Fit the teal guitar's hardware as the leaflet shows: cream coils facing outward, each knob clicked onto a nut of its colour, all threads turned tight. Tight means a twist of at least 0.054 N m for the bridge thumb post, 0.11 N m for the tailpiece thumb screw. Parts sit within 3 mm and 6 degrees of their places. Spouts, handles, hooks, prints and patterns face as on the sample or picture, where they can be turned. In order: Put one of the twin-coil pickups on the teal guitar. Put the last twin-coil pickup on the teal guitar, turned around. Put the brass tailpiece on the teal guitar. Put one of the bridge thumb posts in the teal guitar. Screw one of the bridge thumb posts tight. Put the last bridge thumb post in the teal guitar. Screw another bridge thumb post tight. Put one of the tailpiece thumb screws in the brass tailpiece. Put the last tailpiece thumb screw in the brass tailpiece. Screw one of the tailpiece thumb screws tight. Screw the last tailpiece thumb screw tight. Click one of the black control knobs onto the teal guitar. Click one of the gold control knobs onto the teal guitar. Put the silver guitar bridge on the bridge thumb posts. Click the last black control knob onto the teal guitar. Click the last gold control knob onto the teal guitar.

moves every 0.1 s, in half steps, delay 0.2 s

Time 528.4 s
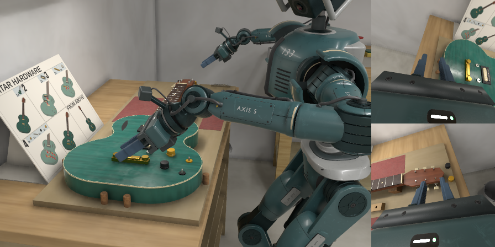C524 R518626698423563515518498598033e631582670 L462609456421560513515499599031e573575416

R565560531500500496500
R549554523e518536480
R531544515
R516530508
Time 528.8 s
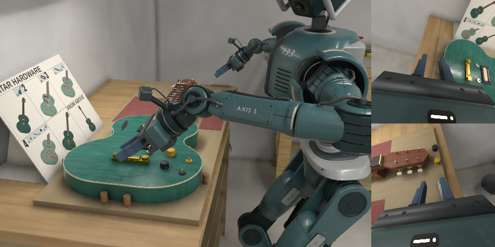C524 R534639705425565515518499598033e639587663 L462609456421560513515499599031e573575416

R507516503
R502508501
hold
hold
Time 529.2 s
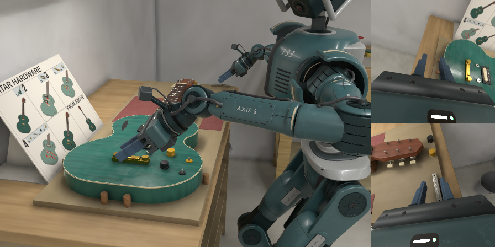C524 R537645707425565515518499598033e641592661 L462609456421560513515499599031e573576416

hold
R500508504498496499500
R501516507498492499500
R501518507
R501518503
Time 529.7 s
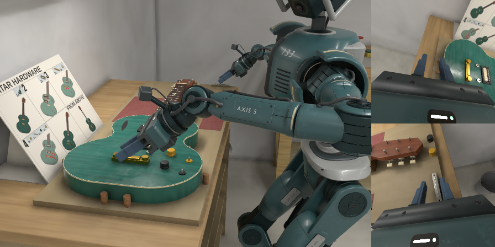C524 R537646707425565513517499599033e640592661 L462609456421560513515499599031e573576416

R500514500
R500508500
R500504500
hold
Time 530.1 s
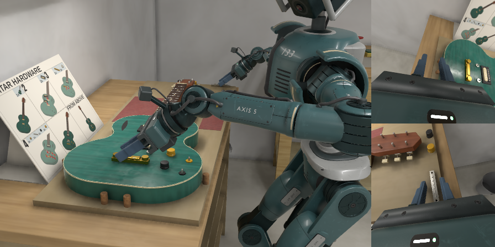C524 R537649708425565511515499599033e639595662 L462609456421560513515499599031e573576416

hold
R500500500500500500467
hold
hold
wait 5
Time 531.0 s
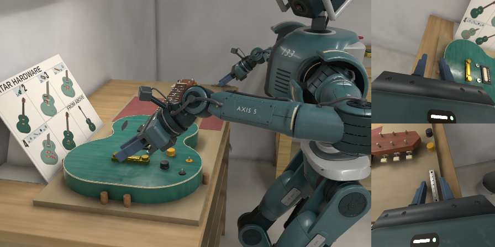C524 R537650708425565512515499599032e639596662 L462609456421560513515499599031e573576416

hold
hold
hold
hold
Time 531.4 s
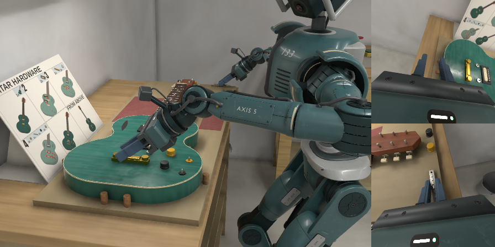C524 R537650708425565512515499599012e639596662 L462609456421560513515499599031e573576416

R498482499
R494464495
R475448482e496470509
R454438467e487456518
R437442455e476448526
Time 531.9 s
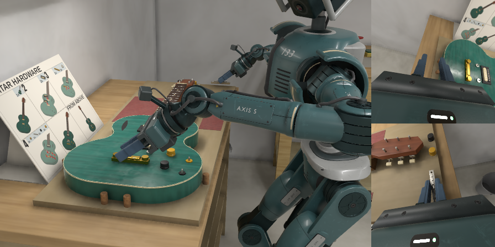C524 R536646708425565511515499599012e639593662 L462609456421560512515499599031e573576416

R426452445e464452534
R422460441500500500500e457462535
R422466436e445478536
R424470433498502499500e443494535
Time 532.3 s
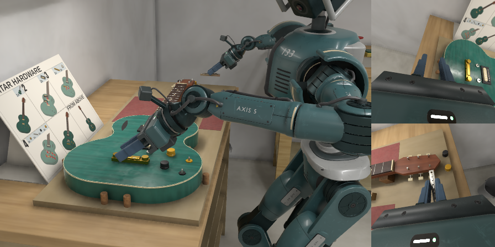C524 R524634698425566511514499599012e634583667 L462609456421560512515499599031e573575416

R425476429e439508535
R427478425e433512534
R428480424500500500500e422512534
R429482422
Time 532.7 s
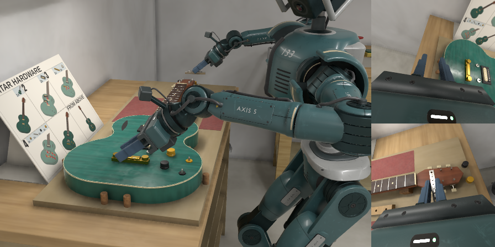C524 R505627681426566512515499599012e622581675 L462609456421560512515499599031e573576416

R432484419
R436486416498500499500
R438486415
R443488411
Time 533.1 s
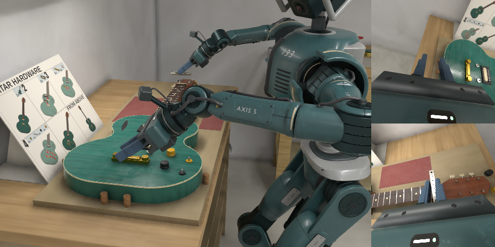C524 R491624666426567512515499599012e604583682 L462609456421560512515499599031e573576416

R446490408501502498500
R449492407
R452492406
R455494403e390492470 Le500500500
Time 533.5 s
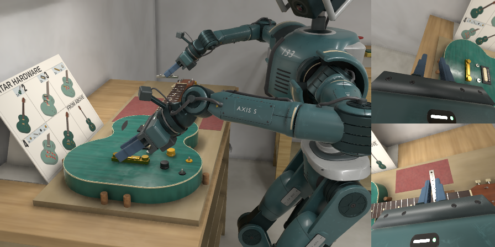C524 R477622644427567512516499599012e580583684 L462609456421560512515499599031e573576416

R458494402498500499500
R463496401
R467498398
R469498397500500500500e406494437
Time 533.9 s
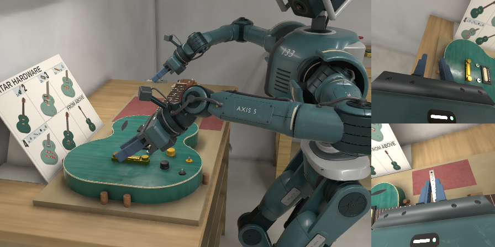C524 R467620622427568512516500599012e555582677 L462609456421560512515499599031e573576416

R474498397e409490426
R479498395500500500500
R482500394499500497500
R486502394
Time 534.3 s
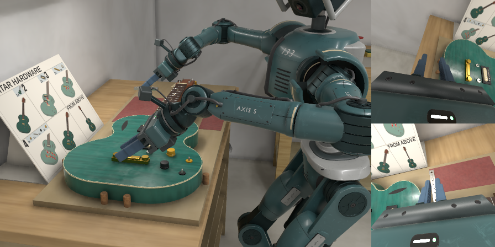C524 R462620602428568512516500599012e534581664 L462609456421560512515499599031e573575416

R489502393e441496410
R493502395
R495502394500500500500
R498506393
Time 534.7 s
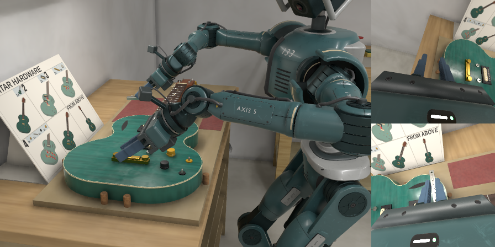C524 R458621576429569512517500599012e519581645 L462609456421560512515499599031e573576416

R502506393
R504506393
R506508394498500499500
R510510394e494500395
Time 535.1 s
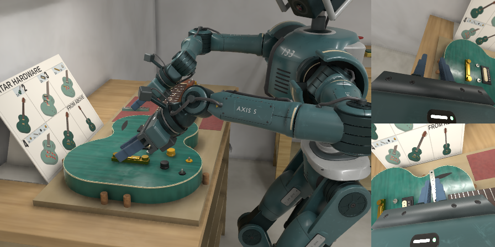C524 R458622552429569513517500599012e511581623 L462609456421560512515499599031e573576416

R515512394
R516514397500500500500
R514520405
R512520424
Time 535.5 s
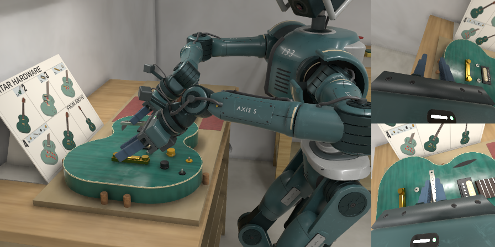C524 R461624529430570512517500598012e509582600 L462609456421560512515499599031e573575416

R510520447
R506520474
R502516492
R500508500
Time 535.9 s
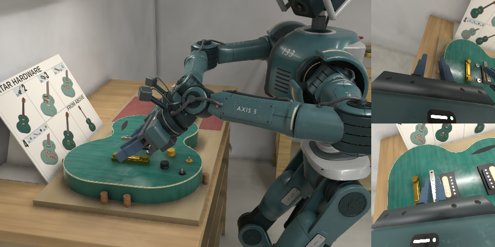C524 R463629514430570513518500598012e513585582 L462609456421560512515499599031e573575416

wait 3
R500500500
hold
hold
R498504499
R497510501
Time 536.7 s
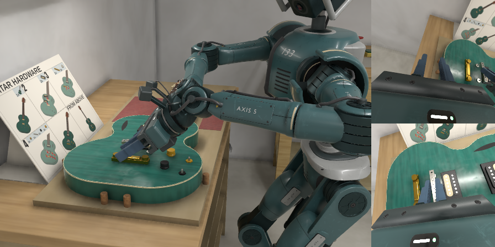C524 R463631514430570512517500598012e513586581 L462609456421560513515499599031e573575416

R497512501
R500512500
R500514500
R500516500
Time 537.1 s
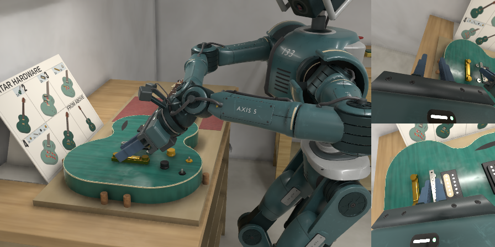C524 R463633514430570512517500598012e513587581 L462609456421560513515499599031e573575416

R500512500
R498508499
hold
R499504502500500500500
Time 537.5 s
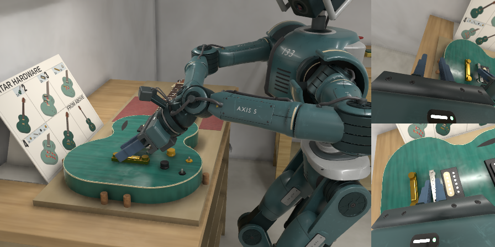C524 R463635514430570512517500598012e513588581 L462609456421560513515499599031e573575416

R499502502
hold
R497502501500500500510
R497502501500500500508
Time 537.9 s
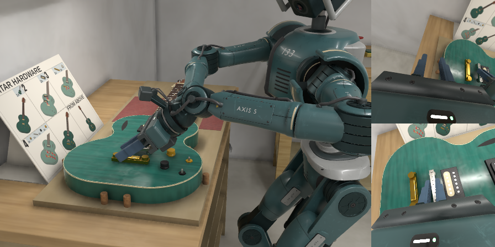C524 R463636514429570512517500598012e513589581 L462609456421560513515499599031e573575416

hold
hold
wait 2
R501484498
R501468503
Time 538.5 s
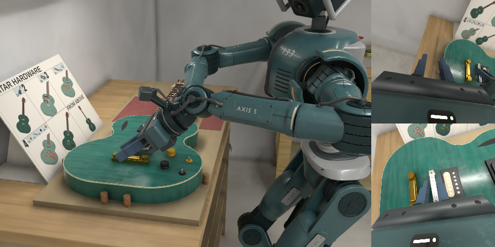C524 R463636514429570512517500598020e513589581 L462609456421560513515499599031e573575416

R504466520
R502472543500498500500
R501476572500494500500
R503480592499494502516
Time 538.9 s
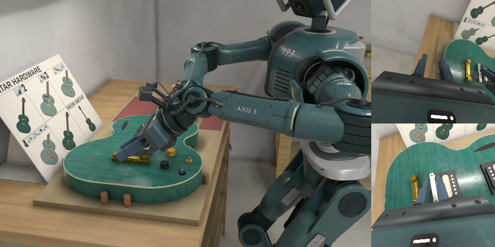C524 R463631515429569512517500599020e512586583 L462609456421560513515499599031e573575416

R505486602501494503500
R506488605502492501500
R507490607502492501500
R507492607501492503500
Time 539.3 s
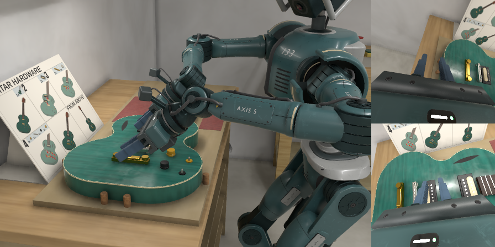C524 R464626534428569509513500599030e509583604 L462609456421560513515499599031e573575416

R507496607501492503500
R508498608500494500500e538490611
R509498606500494500500
R509496606501492503500
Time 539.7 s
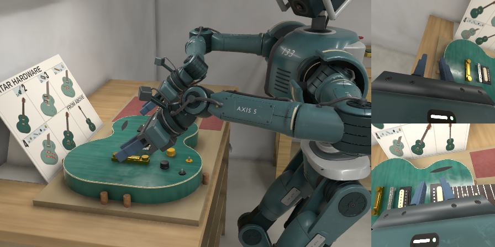C524 R465624557426567504506500600036e513582630 L462609456421560513515499599031e573575416

R509498606501492503500
R509500606501494503500
R511500607499494502500e589496589
R512500605500492500500
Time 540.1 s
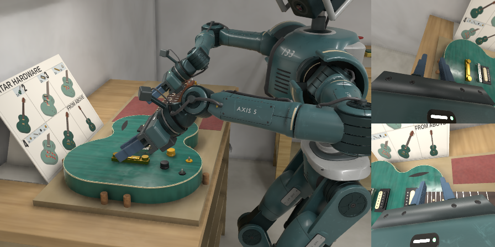C524 R467624581425566500500500600036e525582654 L462609456421560513515499599031e573576416

R512500605499492502500
R513504608501492503500
R514504606501492503500
R514502606499494502500
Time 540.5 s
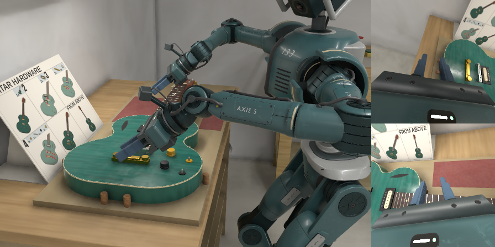C524 R470624601424565496495500600036e547582673 L462609456421560513515499599031e573576416

R516504607499494502500
R516506605501492503500
R516506605501492503500
R516506605499492502500
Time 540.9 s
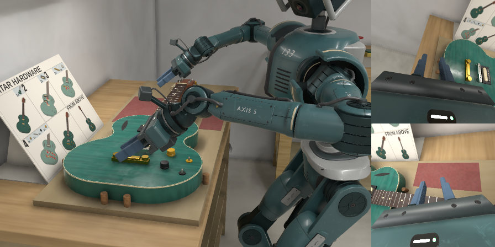C524 R473624625424564492490500599036e571583683 L462609456421560513515499599031e573576416

R516508605499492502500e569502500
R518508606501492503500e558504499
R519508604501492503500e547504494
R520510602501492503500e536502495
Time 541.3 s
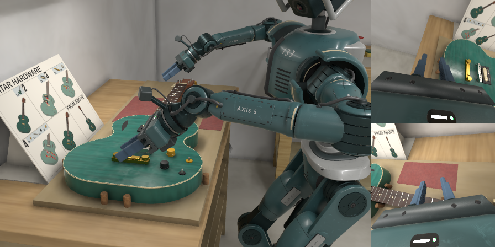C524 R477626651423562486483501599036e589583684 L462609456421560513515499599031e573576416

R520514602501492503500e522506495
R520516602499492502500e512510497
R521518601499492502500e505512498
R522518599501492503500
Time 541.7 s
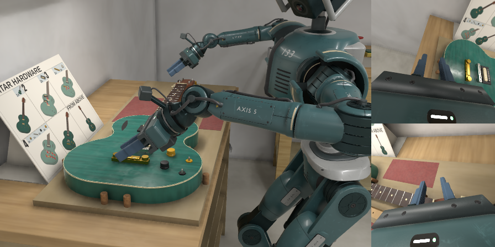C524 R481628674423561482477500597036e598584683 L462609456421560513515499599031e573576416

R522522599502492501500
R520528598502492501500
R520536594499492502500
R519540586499492502500
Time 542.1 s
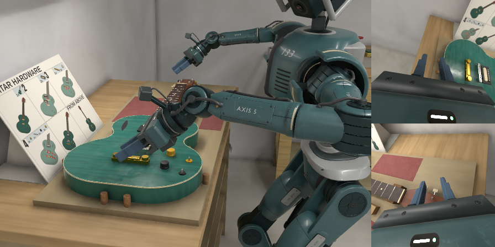C524 R486633697423560477472500596036e597586683 L462609456421560513515499599031e573576416

R514540569501496503500
R509536546504498502500
R506528525
R502518510
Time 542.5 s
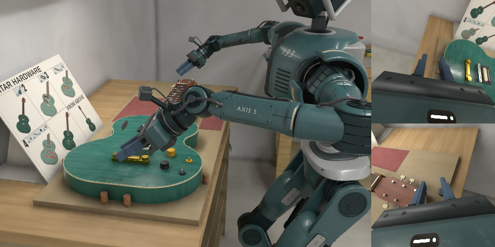C524 R489641715424559472467501594036e586585684 L462609456421560513515499599031e573576416

R499510502
hold
R500502500
hold
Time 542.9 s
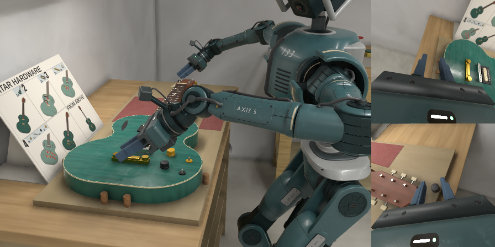C524 R490645718424559473466500594036e582585684 L462609456421560513515499599031e573576416

hold
hold
R498510499499500502500
R498520499
R500524500
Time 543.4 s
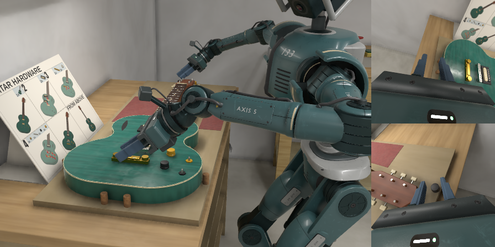C524 R490646718424559473466500594036e582585684 L462609456421560513515499599031e573576416

R502522501
R500514500
R498508499
hold
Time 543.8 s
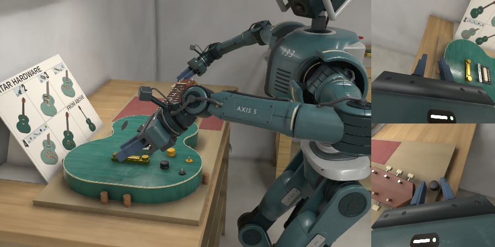C524 R490651718424559473466500594036e579585684 L462609456421560513515499599031e573576416

hold
R502500501498500499464
hold
R500502500500500500500
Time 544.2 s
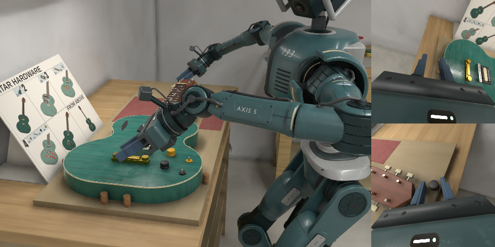C524 R490651718424559473466500594036e578585683 L462609456421560513515499599031e573576416

hold
hold
hold
R499484497
R499464493
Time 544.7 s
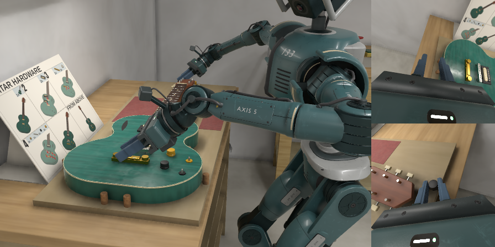C524 R490651718424558472466501594023e578585683 L462609456421560513515499599031e573576416

R500442478500498500500
R500430458497494501500
R498430435497490501500
R496438416500488500500
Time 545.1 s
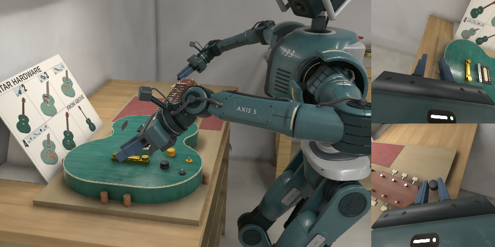C524 R490644716424559472466500594023e584585684 L462609456421560512515499599031e573576416

R496448407500488500500
R496458401500486500500
R496466396500486500500
R495472394500486500500
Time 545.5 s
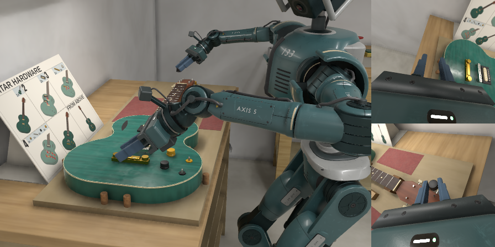C524 R489631701426558467460501592023e596586683 L462609456421560512515499599031e573576416

R496476392498486499500
R498480393498484499500
R498482393500484500500
R496484392500486500500
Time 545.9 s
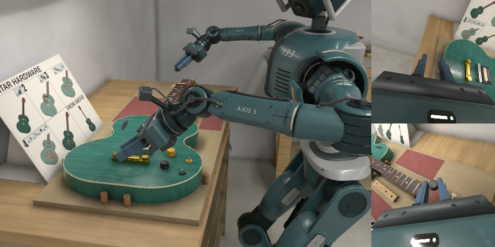C524 R488624675430558459450501586023e600585683 L462609456421560512515499599031e573576416

R497488390498486499500
R499488391499486502500e481500502
R501490392499486502500e475502501
R501490392500484500500e465500503
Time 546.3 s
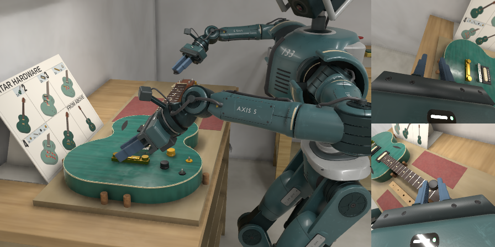C524 R488620651435558451440501580023e599583683 L462609456421560512515499599031e573576416

R501494392500484500500
R501496392500486500500
R501496392498486499500
R501496392500486500500
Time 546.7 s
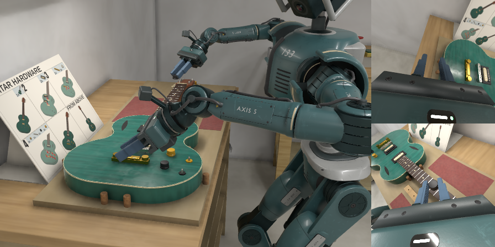C524 R488618627441558444432501573023e591583684 L462609456421560512515499599031e573576416

R503500391500486500500
R503500391500486500500
R503500391500486500500e415492484 Le500502500
R502502393500486500500
